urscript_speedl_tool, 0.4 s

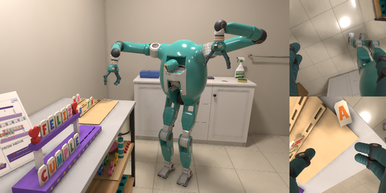R -256 336 1544, -15 98 -14, 78 20 59, 69, tips 0 -50 146, 12 36 138, -12 38 140. L 452 162 1291, 0 100 0, -83 0 55, 126, tips 0 75 145, 12 -74 147, -12 -74 147. Base. Camera 488, 0 27 96, 100 0 0

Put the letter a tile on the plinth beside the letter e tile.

speedl(in_tool([0.138, 0.004, 0.074, -0.12, -0.16, -0.51]), a=5) # right
rq_move(150) # right
set_thumb([0.000, 0.025, -0.029]) # right
set_index([0.000, -0.004, -0.006]) # right
set_middle([0.000, -0.005, -0.008]) # right
speedl(in_tool([0.000, 0.000, 0.000, 0.00, 0.00, 0.00]), a=5) # left
rq_move(0) # left
set_thumb([0.000, 0.000, 0.000]) # left
set_index([0.000, 0.000, 0.000]) # left
set_middle([0.000, 0.000, 0.000]) # left
set_base([0.000, 0.000, 0.000])
